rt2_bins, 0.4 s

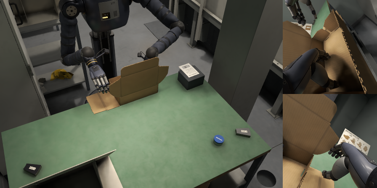R 532 -197 123, 46 11 -88, 89 -6 45, 57, tips 15 11 124, 21 84 125, 4 83 125, -12 83 122, -28 86 109. L 527 24 17, 28 5 -96, -26 97 -3, 81, tips 13 2 124, 20 -94 125, 4 -94 125, -13 -95 121, -27 -96 107. Base. Camera 1567 -479 1150, -63 30 -71, 43 90 0

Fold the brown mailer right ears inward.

0 86 82 96 118 109 81 103 128 128 128 128 127 128 128 128 128 128 128 128 128 128 128 128 128 128 128 128 128 47 128 128 128 128 128 128 128 128 128 128 128 128 128 128 128 128 128 128
